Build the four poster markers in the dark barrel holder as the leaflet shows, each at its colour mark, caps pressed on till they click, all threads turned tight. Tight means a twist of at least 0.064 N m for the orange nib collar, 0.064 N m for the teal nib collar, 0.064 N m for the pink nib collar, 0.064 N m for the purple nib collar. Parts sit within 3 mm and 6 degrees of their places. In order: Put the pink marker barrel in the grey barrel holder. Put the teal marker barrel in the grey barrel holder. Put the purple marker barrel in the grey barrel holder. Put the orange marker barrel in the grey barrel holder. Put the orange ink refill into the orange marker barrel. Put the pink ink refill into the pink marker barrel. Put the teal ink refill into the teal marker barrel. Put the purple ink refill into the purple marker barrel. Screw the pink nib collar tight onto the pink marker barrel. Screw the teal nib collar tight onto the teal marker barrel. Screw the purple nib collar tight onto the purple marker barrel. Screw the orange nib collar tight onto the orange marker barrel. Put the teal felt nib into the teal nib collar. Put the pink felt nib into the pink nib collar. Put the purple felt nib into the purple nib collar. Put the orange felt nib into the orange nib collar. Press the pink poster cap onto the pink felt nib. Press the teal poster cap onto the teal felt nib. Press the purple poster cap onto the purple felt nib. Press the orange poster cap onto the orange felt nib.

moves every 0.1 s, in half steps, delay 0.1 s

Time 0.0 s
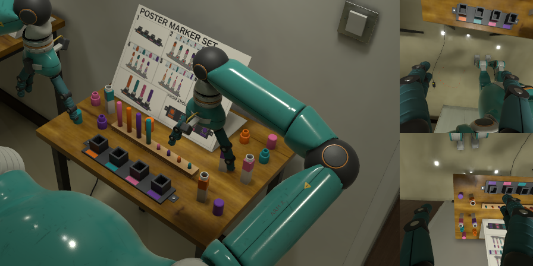C543 R513706457500600499415500553126t500425646i512574647m488574647e565660406 L424692476500600499585500447126t500575645i512426647m488426647e356663473

hold
B502502501
B508508503
B516516507
B522523510
B527528512
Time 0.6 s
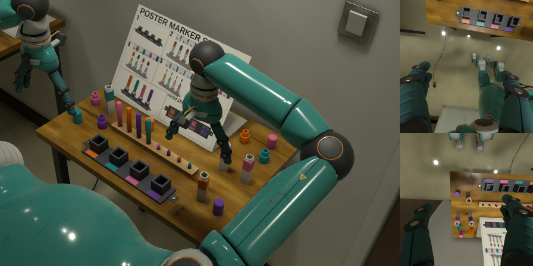C543 R510706464500600500415500552126t500425646i512574647m488574647e564660412 L421692482500600500586500449126t500575645i512426647m488426647e354663477

B530531513
B531532513
B529530512
B525526511
B520520509
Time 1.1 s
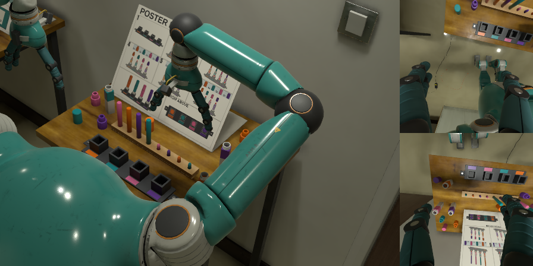C543 R500706490500600499412500548126t500425646i512574647m488574647e556660440 L409692504500600499588500453126t500575645i512426647m488426647e343663494

B513513506
B505506502
hold
hold
hold
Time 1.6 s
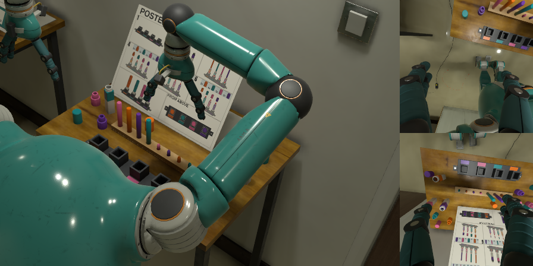C543 R496706497500600499412500547126t500425646i512574647m488574647e552660451 L406692510500600499589500454126t500575645i512426647m488426647e338663501

hold
hold
hold
hold
R527516498500476500500t500507500i500493500m500493500 L514518520500494500500t500492500i500508500m500508500
R555532495500450500500t500512500i500488500m500488500 L532536542500484500500t500488500i500512500m500512500
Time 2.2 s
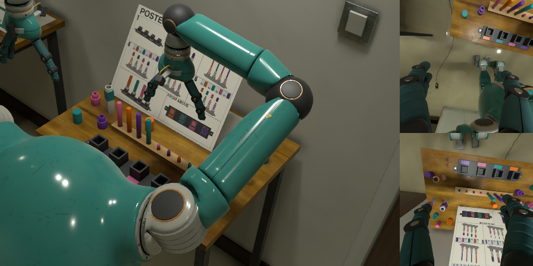C543 R496706497500600499412500547126t500425646i512574647m488574647e552660450 L406692510500600499589500454126t500575645i512426647m488426647e338663501

R571542494500430500500t500511500i500489500m500489500 L549552559500472500500t500489500i500511500m500511500e530500532
R573546494501418499500t500509499i500490499m500490499 L557564570500460500500t500491500i500511500m500511500e541500541
R578550495501412499500t500507500i500489500m500489500 L560572576501446499500t500493500i500511500m500511500
R583552495500410500500t500506500i500489500m500489500e542536454 L563572578503436497500t500494500i500511500m500511500
R592556495500414500500t500506500i500488500m500488500 L562570577501432499500t500494500i500511500m500511500
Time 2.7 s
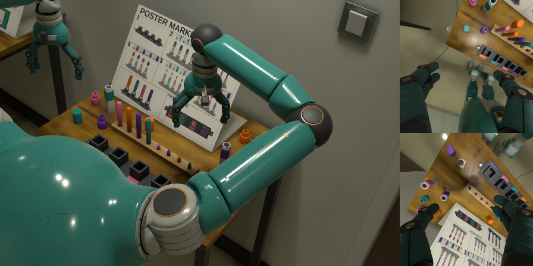C543 R515718495500600500402500481099t500440646i512557647m488557647e564672442 L419707526500600499599500484099t500559646i512444647m488444647e348662510

R598560495501420499500t500507500i500489500m500489500 L562570577503430500500t500494500i500511500m500511500
R595562495501434499500t500507500i500489500m500489500 L563570578503434500500t500493500i500511500m500511500
R588556493501450499500t500508500i500488500m500488500 L565570577501442499500t500492500i500511500m500511500e575508540
R569542495501472499500t500509500i500489500m500489500 L559564571501458499500t500491500i500511500m500511500
R548528497t500509500i500495500m500495500 L550556563503474500500t500491500i500505500m500505500
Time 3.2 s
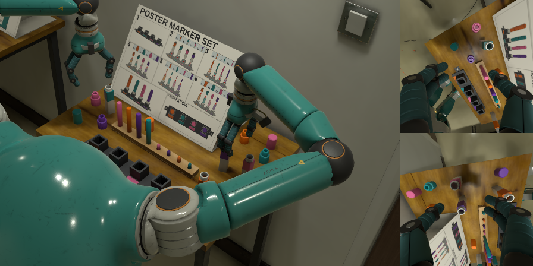C543 R540734493500600500435500424072t500450646i512540647m488540647e574681427 L436727547499600499590501544073t500550646i512460647m488460647e367664522

R524514498t500509500i500497500m500497500 L537546548504486499500t500491500i500504500m500504500
R507504499499500499500t500510500i500498500m500498500 L526532534t500491500
Rt500506499i500492499m500492499 L513516518t500497499i500505499m500505499
Rt500502500i500499500m500499500 Lt500488498i500512498m500512498
Rt500507499i500496499m500496499 Lt500496499i500502499m500502499
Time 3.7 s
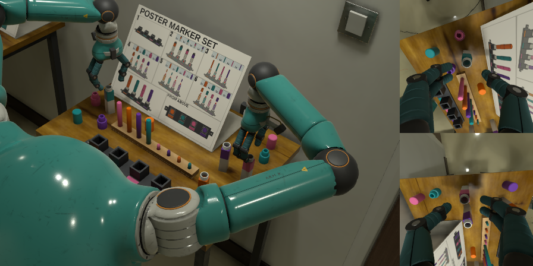C543 R547738493500600500438500421051t500464646i512532647m488532647e575683424 L445738559500600500583500555053t500537646i512467647m488467647e379668527

Rt500502500i500503500m500503500 L500498500500500500500t500498500i500497500m500497500
Li500494501m500494501
hold
R500504500t500504500i500496500m500496500
R501522501500502500500t500505500
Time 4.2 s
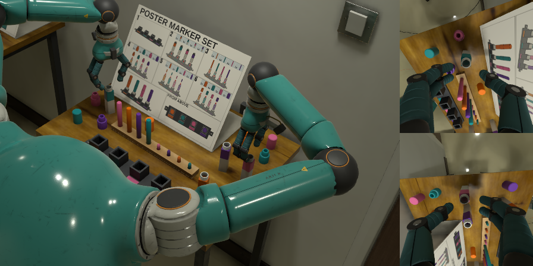C543 R547738493500600500438500421048t500467645i512532646m488532646e575683424 L445738559500600500583500555048t500533645i512468646m488468646e379668527

R503542503501504501500t500505500
R503552503501504501500t500505500i500495500m500495500
R503550500t500505500i500495500m500495500e500514503
R501538499t500505500
R500522500500500500500t500505500i500496500m500496500
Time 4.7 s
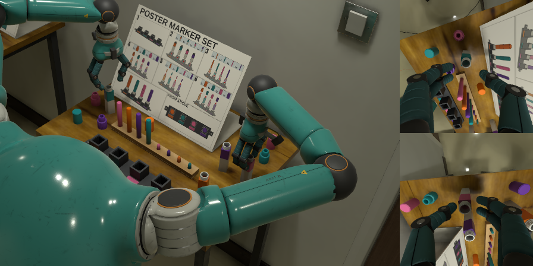C543 R547748493500600500436500423034t500474645i512525646m488525646e576687424 L445737559500600500583500555048t500533645i512468647m488468647e379668527

R500510500t500505500i500496500m500496500
Rt500505500i500496500m500496500
Rt500505500i500496500m500496500
Rt500505500i500496500m500496500
Rt500501500i500500501m500500501
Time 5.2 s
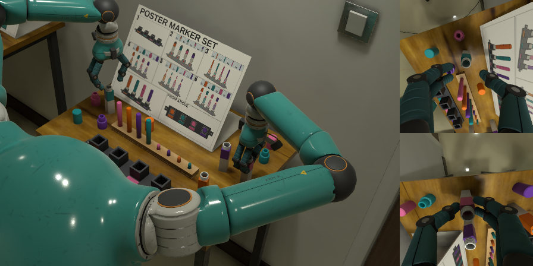C543 R547751493500600500436500423022t500481646i512520647m488520647e576688424 L445737559500600500583500555048t500533645i512468647m488468647e379668527

Rt500505498i500497499m500497499
Rt500510496i500493497m500493497
Rt500513495i500490496m500489496
R497496500
R490476499t500513495i500490497
R474456495
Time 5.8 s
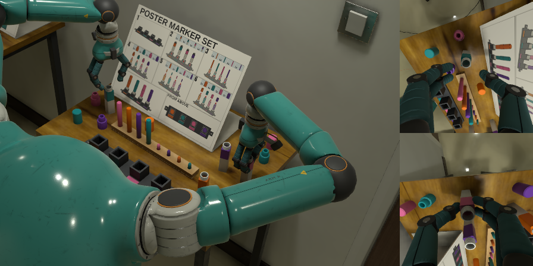C543 R547751493500600500436500423019t500483645i512519646m488519646e576688424 L445737559500600500583500555048t500533645i512468647m488468647e379668527

R436450488499500501500
R402456483
R382462483499500501500e477484550
R377470486497500503500e471482558
R375476493e461488571
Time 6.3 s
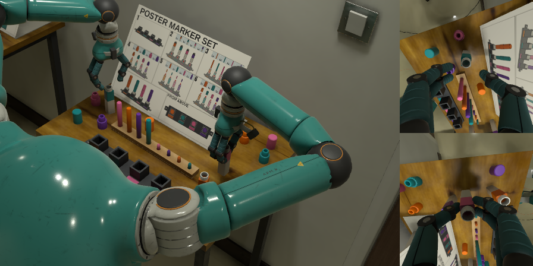C543 R527739490499600500436499423019t500483645i512519646m488519646e573683431 L445737559500600500583500555048t500533645i512468647m488468647e379668527

R374480497497500503500e451492578
R374486506497500503500e437490584
R376494513499498504500
R386508517
R401514518497500503500
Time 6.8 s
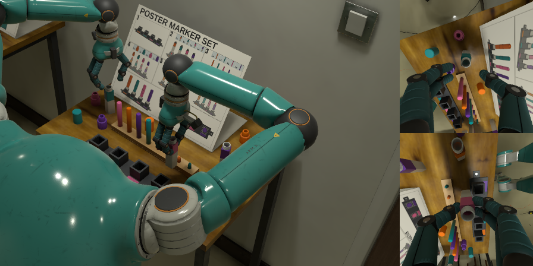C543 R492734490497600498437496423019t500483645i512519646m488519646e557681453 L445737559500600500583500555048t500533645i512468647m488468647e379667527

R424516512
R446516506501500501500
R475508503
R494502500
R500500500
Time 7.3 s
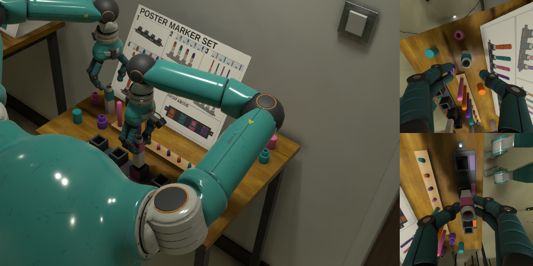C543 R474738493496600497437495423019t500483645i512519646m488519646e544683465 L445738559500600500583500555048t500533645i512468647m488468647e379667527

hold
hold
R501504501
R503508500503500500500
R503512500
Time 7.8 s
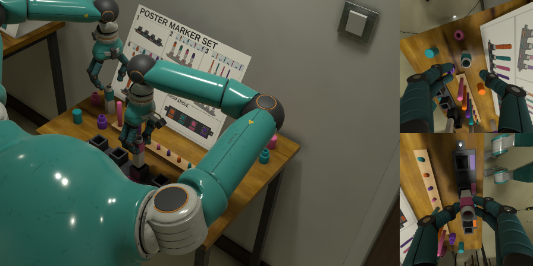C543 R474739493496600497437495423019t500483645i512519646m488519646e544683465 L445737559500600500583500555048t500533645i512468647m488468647e379667527

R500512500e499500501
R500512500e499498501
R500510500
R500508500
R500512500
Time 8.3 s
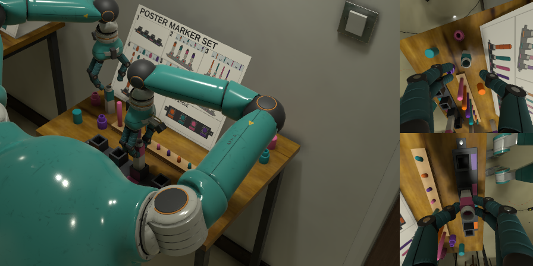C543 R474742493496600498437496423019t500483645i512519646m488519646e545684465 L445737559500600500583500555048t500533645i512468647m488468647e379668527

R500512500
R500512500
R500510500
R500510500
R500512500
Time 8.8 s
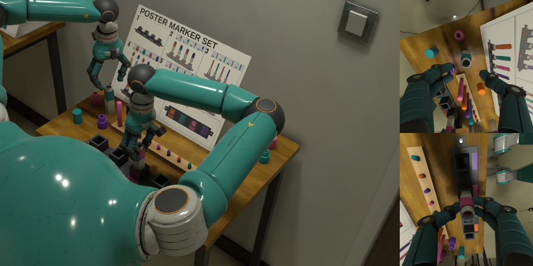C543 R474745493496600498437496423019t500483645i512519646m488519646e545686465 L445737559500600500583500555048t500533645i512468647m488468647e379668527

R500512500
R500512500
R500510500500502500500
R500510500
R500510500
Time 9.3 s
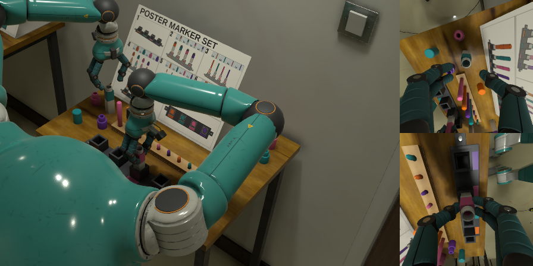C543 R474748493496600498436496423019t500483645i512519646m488519646e545688465 L445737559500600500583500555048t500533645i512468647m488468647e379668527

R500508500
hold
hold
Rt500509497i500493498m500493498 L494522506t500495500i500505500m500505500
R500500500t500503499i500498499m500498499 L489544511499500499500
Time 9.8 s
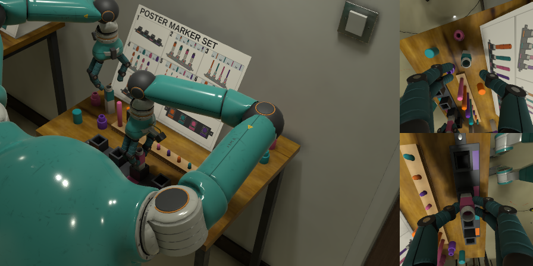C543 R474749493496600498436496423019t500483645i512519646m488519646e545689465 L445738559500600500583500555048t500533645i512468647m488468647e379668527

Rt500499500i500501500m500501500 L487552510i500505500m500505500
R500496500t500498500i500502500m500502500 L494548506t500495500i500505500m500505500
R500482500t500497500i500503500m500503500 L500536500t500495500i500505500m500505500
R500462500t500495500i500504500m500504500 L500522500i500505500m500505500
R503442500500498500500t500486500i500513500m500512500 L500510500t500496500i500505500m500505500e501494499
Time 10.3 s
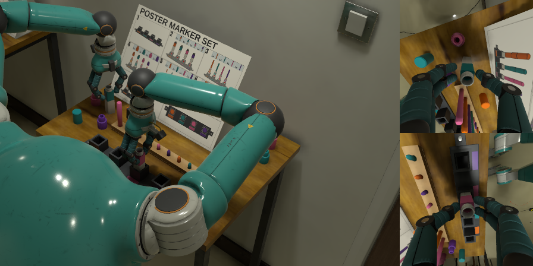C543 R474746493496600498436496423025t500480646i512522646m488522646e545688465 L443750561500600500583500555032t500525645i512476647m488476647e378673529

R513434501499496499500i500510500m500510500 Lt500496500i500505500m500505500e503496500
R552450509500490497500 Lt500496500i500505500m500505500
R594478516501484499500 Lt500496500i500505500m500505500
R616494521501482499500i500501500 Lt500496500i500505500m500505500
R622502521500480497500e559500443 Lt500499500i500501500m500501500
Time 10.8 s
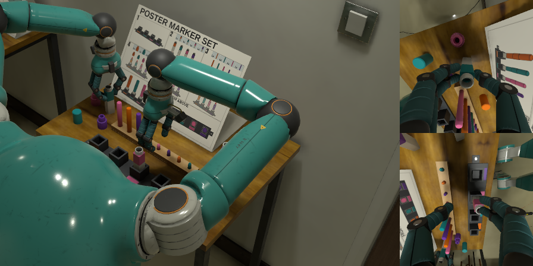C543 R489735496497600499444497418049t500467646i512532646m488532646e551681459 L443751561500600500583500555021t500521646i512482647m488482647e379673529

R623504523501476496500 Lt500495498i500503498m500504498
R623504523501474496500 Lt500490496i500507497m500507497
R616506521501472496500 Lt500487494i500510496m500510496
R602506521503474497500 Lt500488495i500509497
R578510515501484499500 L500500500t500488496i500510497
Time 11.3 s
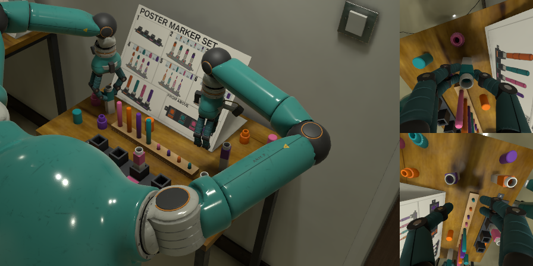C543 R522736502499600499464499407049t500466646i512532646m488532646e565683444 L443751561500600500583500555019t500519645i512483646m488483646e379673529

R552512509501494499500
R526508505
hold
hold
hold
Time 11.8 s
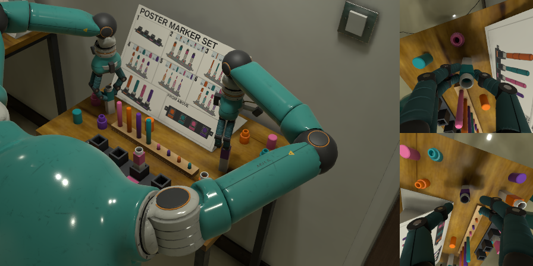C543 R532738503500600500469500405049t500466646i512532646m488532646e569685439 L443751561500600500583500555019t500519645i512483646m488483646e379673529

R500500500 L500474494500496500500
L498448484500492500500
L497434458500488500500
L496432429500484500500
L503438408500482500500
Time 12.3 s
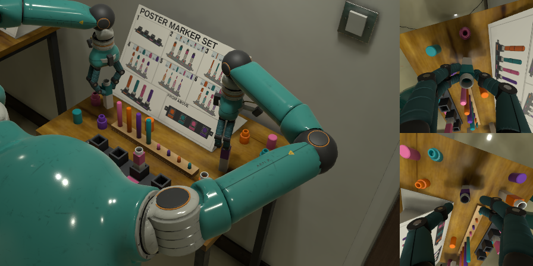C543 R532738503500600500469500405049t500466646i512532646m488532646e569685439 L443740554500600500579500561019t500519645i512483646m488483646e376669527

L510452398499480501500e488466483
L519470395497480500500
L527486395497482500500
L537502394497482500500
L541516398497484500500
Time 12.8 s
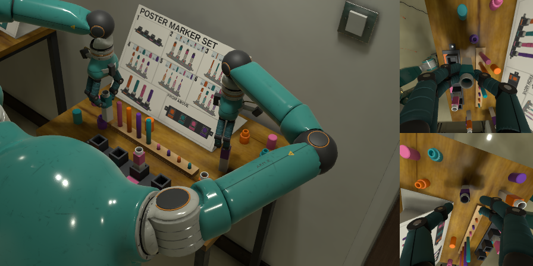C543 R532738503500600500469500405049t500466646i512532646m488532646e569685439 L448730526500600500567500574019t500519645i512483646m488483646e373661523

L541526412497488500500e559488508
L537530427499492501500e559490508
Re500492500 L528526446e545498508
L518520464e531502505
L508510483499500499500e516500501
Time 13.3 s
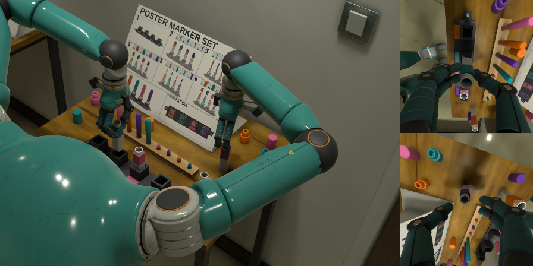C543 R532738503500600500469500405049t500466646i512532646m488532646e569684439 L457737506499600499560501580019t500519645i512483646m488483646e388659525

L503504494
hold
hold
L496500507
L492502511497500500500
L492502509
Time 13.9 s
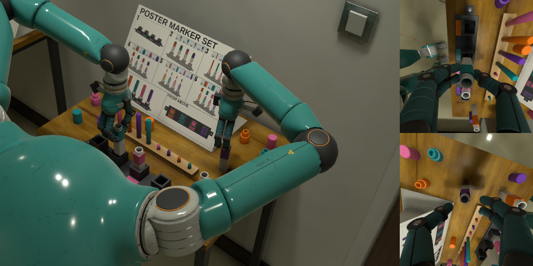C543 R532738503500600500469500405049t500466646i512532646m488532646e569684439 L458738504500600499560501580019t500519645i512483646m488483646e389659526

L497500503500500500500
hold
hold
hold
L500502500
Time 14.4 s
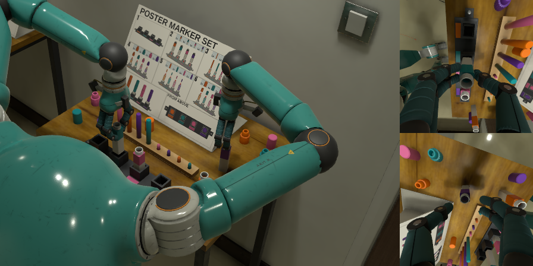C543 R532738503500600500469500405049t500466646i512532646m488532646e569684439 L457738506500600498560501580019t500519645i512483646m488483646e388659526

L499506499
L499510499
L500510500
L500510500
L500512500
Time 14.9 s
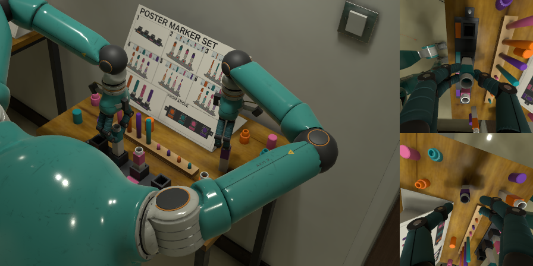C543 R532738503500600500469500405049t500466646i512532646m488532646e569684439 L457740505500600498560501580019t500519645i512483646m488483646e388660526

L500512500501500499500
L500510500
L500510500
L500512500
L500512500
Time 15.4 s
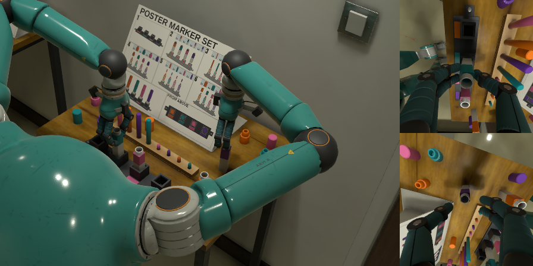C543 R532738503500600500469500405049t500466646i512532646m488532646e569684439 L457743505501600499560501580019t500519645i512483646m488483646e389662527

L500510500
L500510500
L500512500
L500512500
L500510500
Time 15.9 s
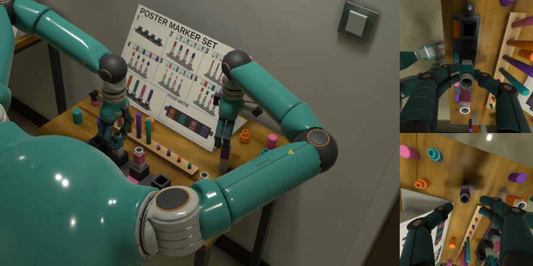C543 R532738503500600500469500405049t500466646i512532646m488532646e569684439 L457747505501600499560501580019t500519645i512483646m488483646e390663527

L500510500
L500510500
L500506500
hold
hold
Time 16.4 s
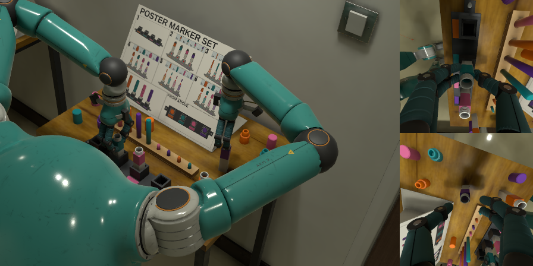C543 R532738503500600500469500405049t500466646i512532646m488532646e569684439 L457749505501600499560501580019t500519645i512483646m488483646e390664528

R503522500500506500500t500505500i500495500m500495500 Lt500494498i500505499m500505499
R506544500500510500500 L500500500t500501500i500501500m500501500
R504554501t500505500m500495500 Lt500502500i500499500m500498500
R501550501t500505500i500495500m500495500 L500498500t500502500i500497500m500497500
R500538500t500505500i500495500m500495500 L500484500t500503500i500496500m500496500
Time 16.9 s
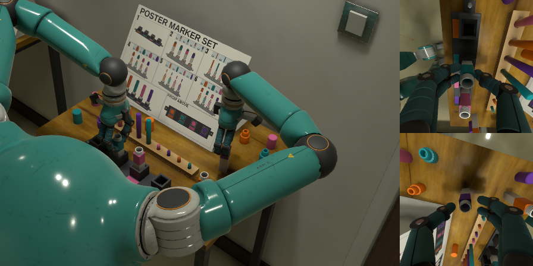C543 R533747503500600500465500406039t500471646i512528646m488528646e569688439 L457749505501600499560501580022t500521645i512482647m488482646e390664528

R500524500500500500500t500505500m500495500 L500466500t500507500i500491500m500492500
R500510500t500505500i500496500m500495500 L499446501t500512500i500486500m500486500e489470486
Rt500505500i500496500m500495500 L496434510500498500500
Rt500505500i500496500m500495500 L478444540500496500500t500507500
Rt500505500i500496500m500495500 L457464573500492500500
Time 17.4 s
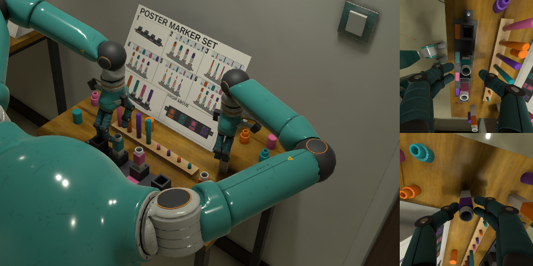C543 R533751503500600500465500406025t500479646i512521646m488520646e569691439 L456736507501600499560500580048t500533645i512468647m488468647e387659525

Rt500503500i500496500m500498500 L444476594500490503500
Rt500500499i500496500m500501500 L440482601501492501500
Rt500504498i500499499m500497499 L440484601501492501500e445510485
Rt500510497i500496499m500493498 L442484600501490501500e456506485
Rt500514495i500492497m500489497 L445484600501488501500e466508489
